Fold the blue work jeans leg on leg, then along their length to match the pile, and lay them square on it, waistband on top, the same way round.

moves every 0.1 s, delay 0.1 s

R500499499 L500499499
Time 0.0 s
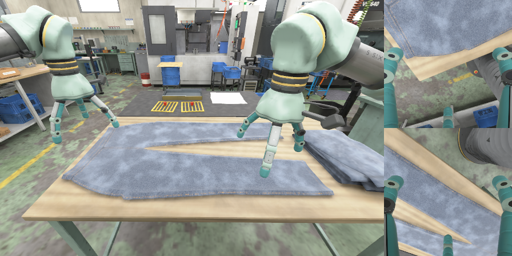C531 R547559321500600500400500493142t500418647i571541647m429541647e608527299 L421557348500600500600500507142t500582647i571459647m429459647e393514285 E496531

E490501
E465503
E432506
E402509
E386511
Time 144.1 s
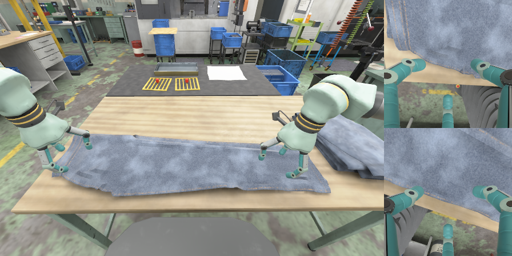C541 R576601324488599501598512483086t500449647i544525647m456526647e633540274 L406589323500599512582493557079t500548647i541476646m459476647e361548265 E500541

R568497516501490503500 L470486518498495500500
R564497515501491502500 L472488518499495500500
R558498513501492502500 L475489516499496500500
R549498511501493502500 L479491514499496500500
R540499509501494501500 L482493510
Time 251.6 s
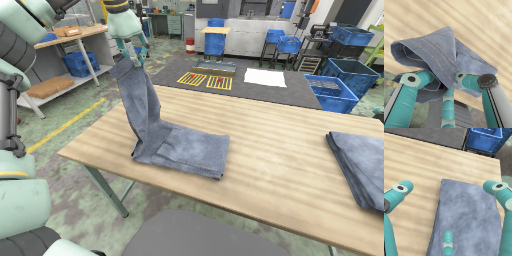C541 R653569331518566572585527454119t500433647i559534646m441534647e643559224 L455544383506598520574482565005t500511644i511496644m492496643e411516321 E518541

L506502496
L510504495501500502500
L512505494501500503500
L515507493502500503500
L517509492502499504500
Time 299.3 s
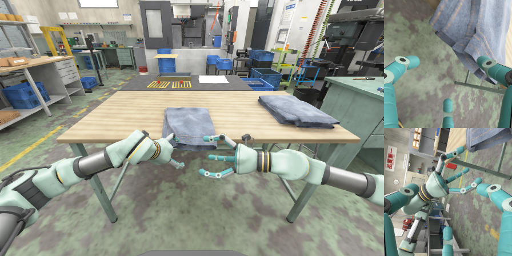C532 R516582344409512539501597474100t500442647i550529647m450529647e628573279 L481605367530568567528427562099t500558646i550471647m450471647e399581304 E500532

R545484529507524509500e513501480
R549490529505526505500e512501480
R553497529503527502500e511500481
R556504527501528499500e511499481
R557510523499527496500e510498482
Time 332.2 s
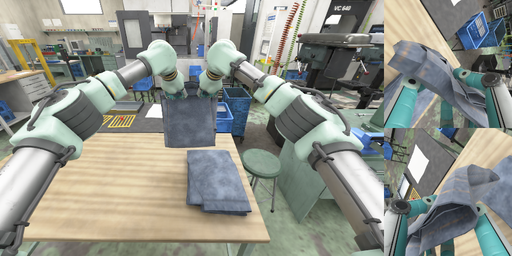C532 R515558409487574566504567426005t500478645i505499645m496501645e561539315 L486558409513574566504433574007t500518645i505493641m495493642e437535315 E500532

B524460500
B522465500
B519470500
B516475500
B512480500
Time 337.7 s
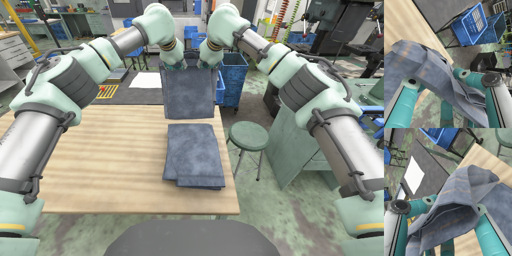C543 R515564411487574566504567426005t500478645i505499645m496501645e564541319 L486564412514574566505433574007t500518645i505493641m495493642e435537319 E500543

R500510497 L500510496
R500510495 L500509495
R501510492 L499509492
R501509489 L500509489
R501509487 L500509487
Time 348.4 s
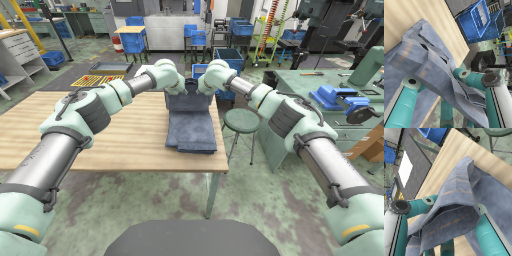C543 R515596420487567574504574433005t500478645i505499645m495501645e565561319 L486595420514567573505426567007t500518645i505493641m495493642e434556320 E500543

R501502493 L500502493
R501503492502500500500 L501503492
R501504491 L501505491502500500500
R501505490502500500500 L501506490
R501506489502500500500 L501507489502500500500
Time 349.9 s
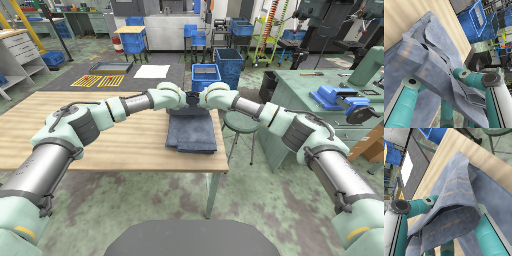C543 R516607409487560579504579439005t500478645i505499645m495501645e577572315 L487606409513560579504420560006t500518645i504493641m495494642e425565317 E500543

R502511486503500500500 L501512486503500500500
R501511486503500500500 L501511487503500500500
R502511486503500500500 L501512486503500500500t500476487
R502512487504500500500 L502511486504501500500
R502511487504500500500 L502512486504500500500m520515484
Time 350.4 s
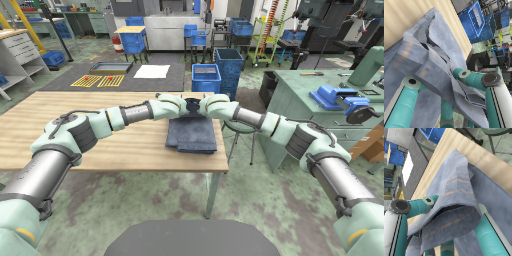C543 R517613404487557581504582443005t500478645i505499645m495501645e581578312 L487612404514557581504418557006t500518646i504493641m494494642e422572315 E500543

R501511486504500501500 L501512487504500500500
R501511486504500500500 L501512487503500500500
R501511486504500500500 L501512487503500500500t500476486m520515483
R502511486504500500500 L501511486504500500500
R501511486 L501512486504500500500
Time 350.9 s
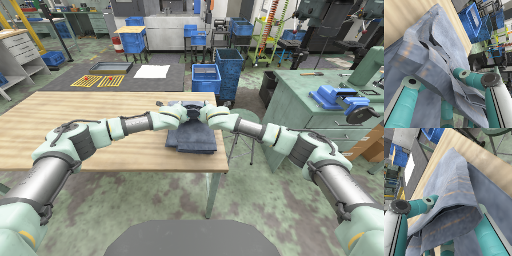C543 R517618399487553584504585447005t500478645i505499645m495501645e583585309 L488618399514553584504415553006t500518646i505494641m495494642e420578313 E500543

R501511486503500501500 L501511486504500500500
R501511486504500500500 L501511487503500500500
R502511486504500500500 L502511487504500500500
R501511486504500500500 L501512487504500500500
R502511487504500500500 L501512486504500500500
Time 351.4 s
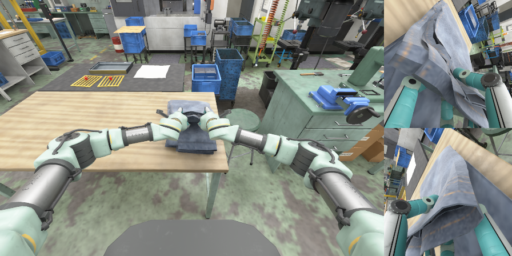C543 R518623394487549586504587451005t500478645i505499645m495501645e585590306 L488623395514549586504413548006t500518646i505494641m495494642e419584311 E500543

R501512486504500500500 L501512486504500500500
R501512486504500500500 L501511487504500500500
R501512486504500500500 L501512487504500500500
R501511487505500501500 L501511487504500500500
R501512486505500501500 L501512487504500500500
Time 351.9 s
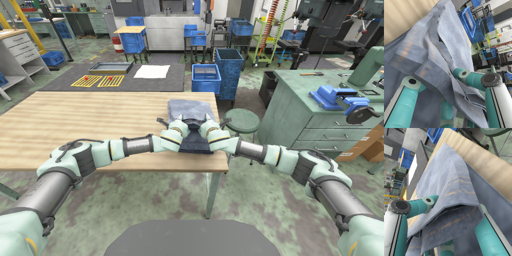C543 R518629390487544589505590456005t500478645i505499645m495501645e587597302 L489629390514544589504410544006t500518646i505494641m495494642e418591308 E500543

R501511486505500500500 L501512487505500500500
R501512486504500500500 L501512487505500500500
R501511486504500500500 L501511486505500500500
R501511487504500500500 L501511487504500500500
R501511487505500500500 L501511487504500500500
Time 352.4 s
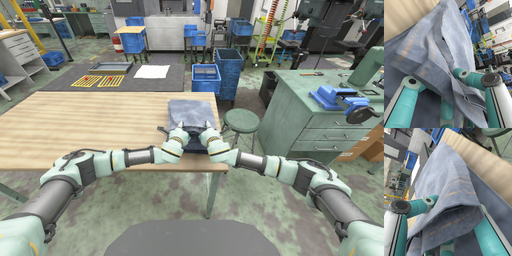C543 R518634386487539591504592461005t500478645i505499645m495501645e587601299 L489634386514539591504408539006t500518646i505494641m495494642e418596305 E500543

R501510488505500500500 L501510489504500500500
R501509489504500500500 L501509490504501500500
R501507491504500500500 L501507491504500500500
R501506492503500500500 L500506492504500500500
R500505493503500500500 L500506493
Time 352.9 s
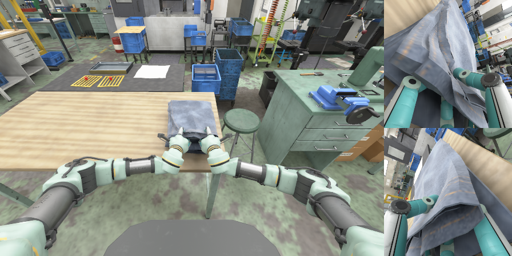C543 R519639381487534593504594467005t500478645i505499645m495500645e588607294 L489639382514533593504406533006t500518646i505494641m495494642e418602301 E500543

R500503494 L500504494
R500502495502500500500 L500502495502500500500
R500501496 L500501496
hold
hold
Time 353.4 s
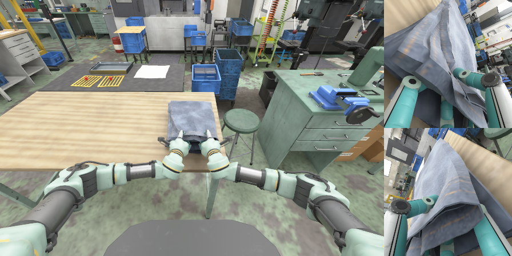C543 R519641380488531594504595469006t500478645i505499645m495500645e588609293 L489641380514531594504405530006t500518646i505494641m495494642e418604300 E500543

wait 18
R500498497 L499499498
R499498497 L499499497
R498498496 L498499497
R497498496 L497499496
R497498496 L497499496e498496502
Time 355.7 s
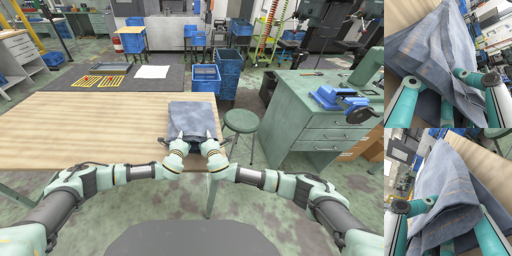C543 R518641380488531594504595469005t500478645i505499645m495500645e587609293 L489641380514531594504405530006t500518646i505494641m495494642e417604300 E500543

R497498496 L496499496e498496502
R497498496 L496499496e498497501
R497498496 L496499496
R497498496 L497499496
L497499496
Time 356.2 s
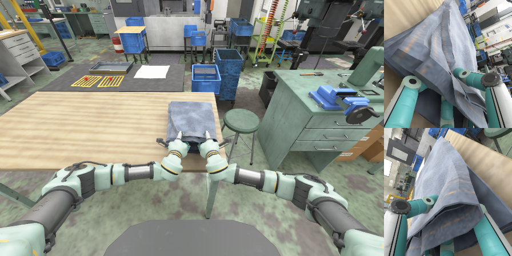C543 R517641379488531594504595469005t500478645i505499645m495500645e587610293 L488641379514530594504405530006t500518646i505494641m495494642e416603300 E500543

R498498497
hold
L499499497
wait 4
R499499499
hold
hold
hold
Ri471487476m529486476 Lm520514484
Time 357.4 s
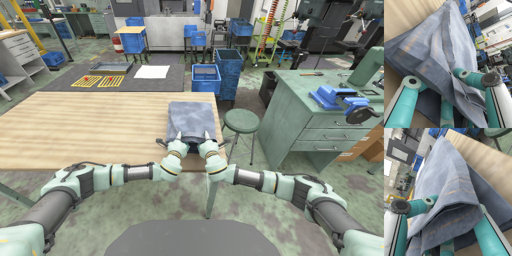C543 R517641378488531594504595469006t500478645i505499645m495501645e586610293 L487641379514530594504405530006t500518646i505494641m495494642e416603300 E500543

R499498499t500518492i479492484m521490484 Lt500481490i488510491m514510490
Rt500510498i497502496m503501496 Lt500492497i501503500m500503499
Rt500504501i510510501m490508501 Lt500500501i511497505m490497504
Ri512510502m488508501 Lt500500501i512496505m488496504
Ri513508503m487506502 L499499498t500499499i513496505m488497504
Rt500499500i513507502m486506502 Lt500500498i514496503m486496503
R500500499t500499500i511506501m487505502 Li512496503m488496503
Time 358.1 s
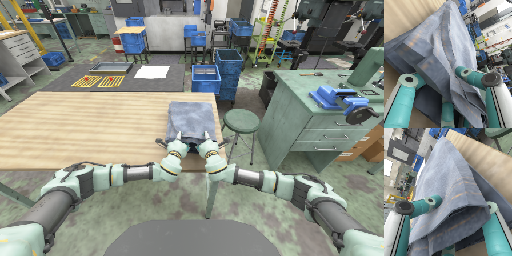C543 R517640379488531594504595470023t500480647i517510646m484509646e586610293 L487641379514530594504405530023t500522647i516491646m484491646e416604300 E500543

Ri509505501m489505501 L500499500i510496502m490496502
R500501499 Li507496501
R500501499t500496500i507506501m493505501 Lt500501499i507494500m492495501
R500501499m494505501 Lm494495501
Rt500493500i507507501m492507501 L500499499t500504499i507493500m493493500
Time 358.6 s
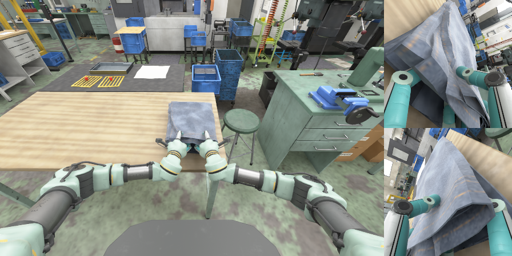C543 R517640379487531594504595470035t500477647i524512646m476512646e586610294 L487640379514530594504405530035t500524646i524489647m476489647e416603301 E500543

R500501499t500496500 Lt500504500
Rt500495499i508508500m492508500 Lt500507500i508492500m493492499
R500501498t500497500 L500500499t500504500i507492500
R500501498t500495500i508509500m492509501 Lt500505501i508491500m492491500
Rt500497500m493508501 L500500498i507491500
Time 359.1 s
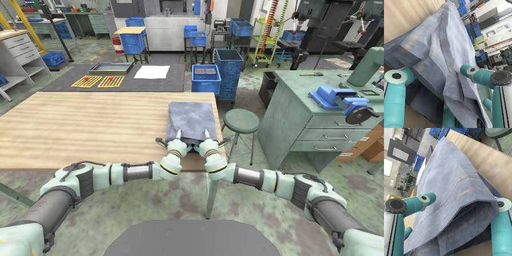C543 R516639379487531594504595470050t500469647i530516646m470516646e586609294 L487640379514530594504405530049t500531646i530485646m471484646e416603301 E500543

Rt500495500i508509500m491509501 Lt500505500i508490500m491491500
R501502498 L500501498
R501502498t500495500i508509500m491509500 Lt500505500i508490500m491491500
R501502498t500496500i506509500m492509500
L500502499
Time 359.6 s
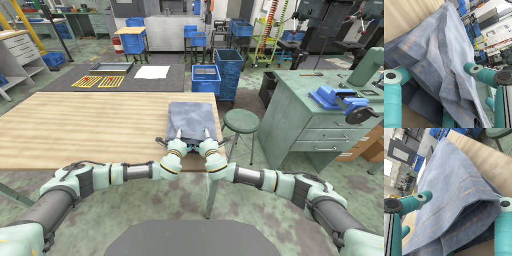C543 R516639379487531594504595470063t500463647i536519646m465519647e586609294 L488639379514530594504405530063t500537646i535481646m464480646e416603301 E500543

Rm495507500 Li505492501m496493501
Ri503507501m497506500 Li504492501m497493501
Ri502506501 Li503493501m498494501
Rm498506500 L499503498m499495501
Ri501505500m499505500 Li501494501m500496501
Ri500505500 Li501495500m501496500
Ri499504500m500505500 Li500495500
Rm501504500 Li499496500m502497500
Ri498504500 Lm503497500
Rm502504501 Li498496500
Ri497503501m503504501 Lm504497500
R501503499 L499502499i497496500
R501502499i496503500m504503500 Lm505498499
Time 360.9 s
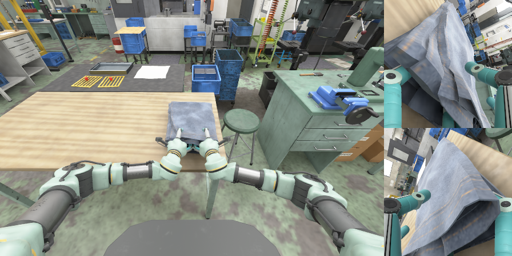C543 R516639379487531594504595469066t500461647i536520647m464521647e586609294 L487639379514530594504405530065t500538647i536480647m464479647e415603301 E500543

R501501499m504503500 L499500499i496496500
R502500499m505503499 L499499499m505498499
R502498499i497503500 L498498499
R503498498 L498497498500500500500i497497499
R503498498 L498497498
R503498497i498501499m503501499 L498497497i498498499m502499500
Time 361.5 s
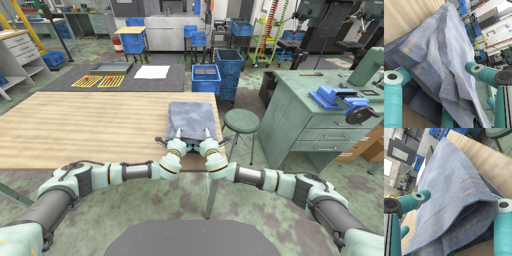C543 R517638379487531594504595469063t500461647i533522647m467521647e587609294 L487638379514531594504405530062t500538647i533479647m467479646e415602301 E500543

R502498496i499500499 L498497496
R502498494m502500500 L499498494i500499500m501500500
R501499493i501500500m501500500 L499498493i501500500
R501499491i502499500m500499500 L500498492i502500500m499501500
R501499490 L500498491i502501500
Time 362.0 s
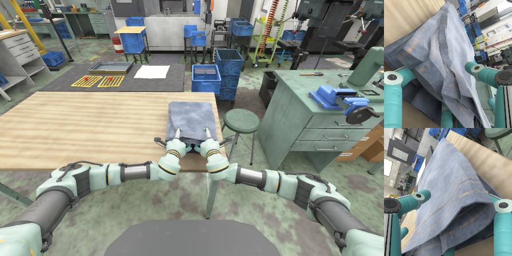C543 R517638377487531594504595469061t500461647i531521646m468521646e588609292 L486638377514531594505405530060t500538647i532479646m468479646e414603299 E500543

R501498489i502499500m499499500 L500498490i502501501m499501501
R500498489 L500498489m499501501
R500498488i502500500e502500499 L499498488m499501500
R500498489m499500500 L500498488i501501500m499502500
R500498489i501500501m499499500 L499498488i500502500
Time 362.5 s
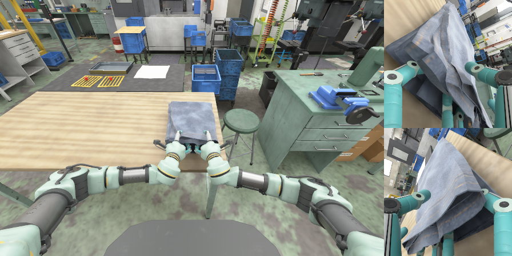C543 R518638373488531594504595469062t500461647i534520646m467520646e590610291 L486638373514531594504405530062t500538647i534479647m467480647e412604298 E500543

R500498489 L499498489
R501499489m499499500 L500499489
R500499489i499499500 L500499490
R500499490 L500499490
R501499491 L500498491m500499500
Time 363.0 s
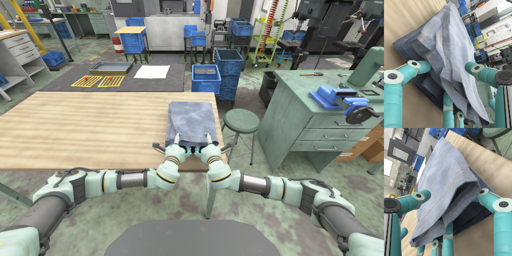C543 R518638369487531594504595469063t500461647i535520647m466519646e591611290 L486638369514531594504405530062t500538647i534480647m466481647e412606296 E500543

R501498491 L499499491
R501498491 L499499491
R500499490 L499499490
R500499490 L500498490
R500499490 L500499491
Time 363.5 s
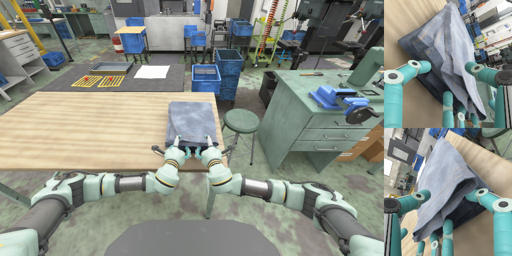C543 R518638366487531594504595469062t500461647i534520647m466519646e592613287 L486638366514531594504405530062t500538647i534481647m466480647e410607295 E500543

R500499491 L499499491
R501499491 L499499491
R501498491 L499499490
R501498491 L499499490
R500499491 L500499490
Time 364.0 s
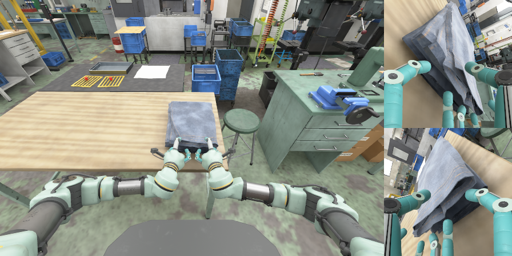C543 R518638362487531594504595469062t500461647i534520647m466519646e592614286 L486638362514531594504405530062t500538647i534481647m466480647e409609293 E500543

R500499491 L500498491
R500499491 L500499492
R501499492 L499499493
R501499493 L499499493
hold
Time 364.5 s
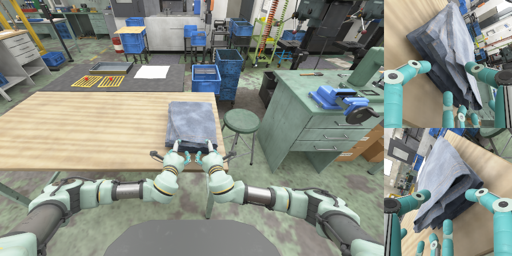C543 R518638359487531594504595469062t500461647i534519647m466519646e593615284 L485638359514531594504405530062t500538647i534481647m466480647e409610291 E500543

R500498496 L500498496
L500498497
hold
R500499498
L500499499
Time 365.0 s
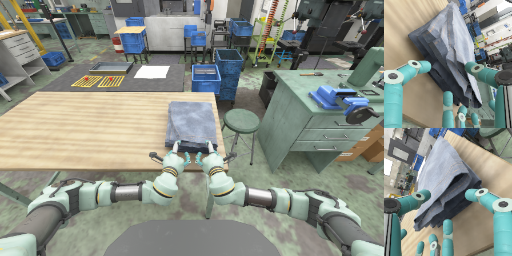C543 R518638358487531594504595469062t500461647i534519647m466519646e593615284 L485638358514531594504405530062t500538647i534481647m466480647e409610291 E500543

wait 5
L500499500
hold
hold
hold
R500498499
R501498499 L499498498
R502497498 L498497498
R503496497 L497496497
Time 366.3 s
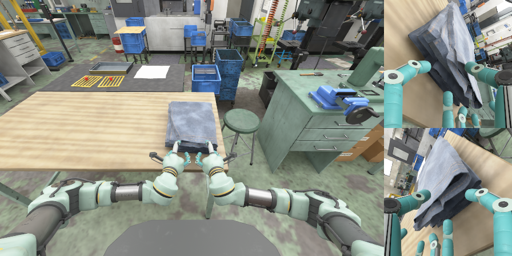C543 R519638358487531594504595469062t500461647i534519647m466519646e593615283 L485638358514531594504405530062t500538647i534481647m466480647e408610291 E500543

R504495497 L496496496
R505495496 L495495496
R506494495 L494494495
R507493494 L493493495e493494501
R508492494 L491492494
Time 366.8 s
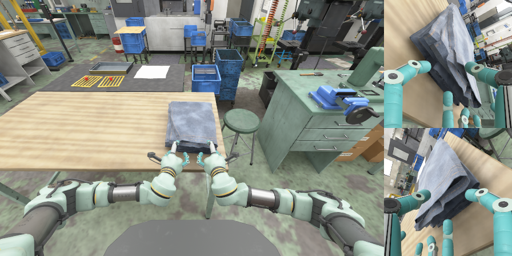C543 R520636357487531594504595469062t500461647i534519647m466519646e596614283 L483637357514531594504405530062t500538647i534481647m466480647e406609290 E500543

R510491494 L490491494
R511490493 L489490493
R512490493t500497500i502502500m497502500 L488489493t500504500i502498500m497499500
R512489493 L488488493
R512488494t500496500i503502500m497502500 L488488494i502498500
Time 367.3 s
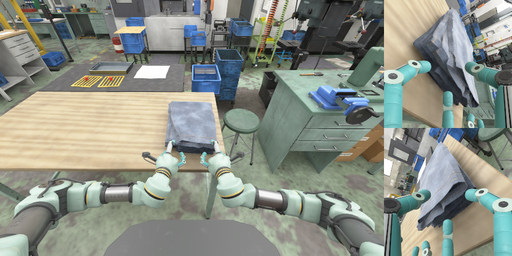C543 R525633354487531594504595469065t500460647i535520647m465520646e600613281 L479633355514531594504405530064t500540647i535480647m465480647e401607289 E500543

R512487495499499500500t500496500i504502500m497502500 L487488495498501501500t500504500i504498500m496498500
R513487496497498499500m497502500 L488488495497502501500
R513487496496497499500t500495500i505503500m495503500 L487487495496503501500t500505500i505497500m495497500
R513487495496497499500i503502500m497502500 L488487495496503501500t500503500m497498500
R513487495496497499500t500494500i505503500m495503500 L487487495496503501500t500506500i505497500m495497500
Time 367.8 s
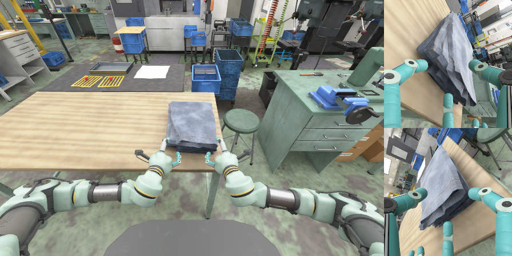C543 R530629353486534593506594466077t500454647i540523647m460523646e607608280 L474629353516534593506406533076t500546647i540477647m460477647e395602288 E500543

R512487495496497499500t500497500 L488487495496503501500t500504500m497498500
R512487496496497499500t500494500i506503500m494503500 L487486496496503501500t500506500i506497500m494496500
R512486496496497499500t500497500i504502500m497502500 L487486496496503501500i503498500m497498500
R512486495496497499500t500493500i506503500m494503500 L488487496496503501500t500506500i506497500m494496500
R513486495496497499500t500496500i503502500m497502500 L488486495496503501500t500504500i503498500m496498500
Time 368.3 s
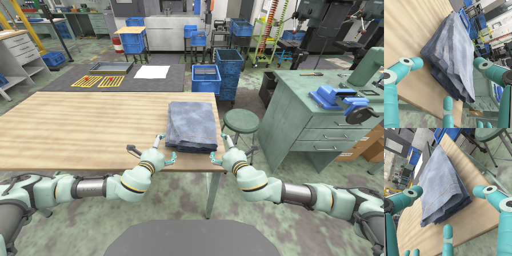C543 R535624351482540590509592461090t500447647i546527647m454526647e614600280 L469624351519540590509408538090t500553647i546474647m454474647e388595288 E500543

R512486496496497499500t500493500i506503500m494503500 L488486495496503501500t500506500i506496500m494497500
R513486496496497499500t500497500i503502500m497502500 L488486496496503501500i504498499
R512486496496498499500t500494500i506503500m494504500 L487486496496503501500t500506500i506497499m494497499
R512486496496497499500t500498500i503502499m497502500 L488486496496503501500t500503500i503498500m497498500
R512486497496497499500t500494500i506503499m494503500 L487486497496503501500t500506500i506497500m495497500
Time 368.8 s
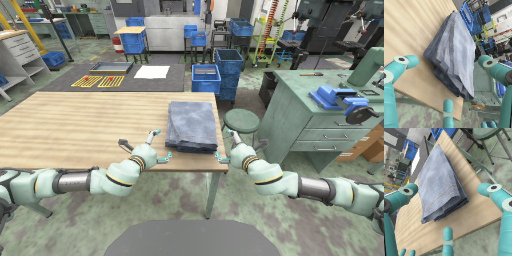C543 R540619349479545587511589456106t500439647i553530647m447531647e620592279 L464619350522545586512411543106t500561647i553470647m447470647e381586286 E500543

R512486497496497499500t500498500i502501500m498501500 L488486497496503501500t500502500i502499500m498499500
R512486497496497499500t500493500i506504500m494503500 L488485497496503501500t500507500i506497500m495497500
R512485497496497499500t500498500i502501500m498501500 L488485497496502501500t500503500i502498500m498498500
R512485497496497499500t500492500i506504500m493504500 L488485497496502501500t500507500i506496500m494496500
R512485497497497499500t500498500i502501500m498501500 L488485497496503501500t500502500i502499500m497498500
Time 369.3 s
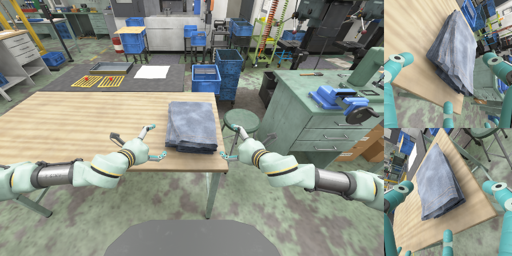C543 R544614348476550583514587452119t500433647i558534647m442533647e625585277 L459614349525550583515413547119t500568647i559466647m442467647e377580284 E500543

R511486498497497499500t500492500i507504500m493504500 L489486497496503501500t500507500i506496500m493496500
R511486498497498499500t500498500i502501500m498501500 L489487498497503501500t500502500i502499500m498499500
R509487498497498500500t500493500i506504500m494504500 L490488498497502501500t500507500i507496500m494497500
R508489498497498500500t500498500i502501500m498501500 L492489499497502500500t500503500i503499500m498499500
R507490499497498500500t500493500i506504500m494504500 L493490499t500507500i506496500m494496500
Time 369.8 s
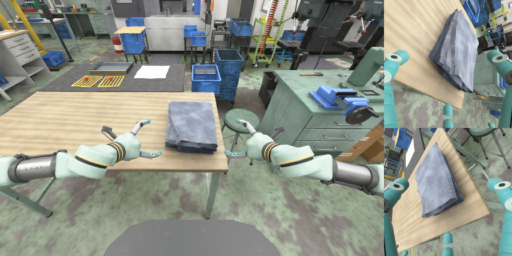C543 R549608348474554580517584448137t500424647i566538647m434538647e630576274 L454609348527555579518416552137t500576647i566462647m434462647e371571280 E500543

R507491499 L494491499498502500500i504498500
R505492499498499499500 L495492499
R504494499i501500500 L496494499499501501500m499500500
L497496499
R502497499 L498497499
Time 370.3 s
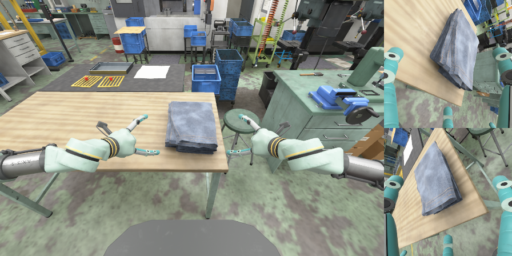C543 R552606348473557577519582446142t500418647i571541647m429541647e632573273 L452606348528557577520418553142t500582647i571459647m429459647e369568279 E500543

hold
hold
hold
hold
hold
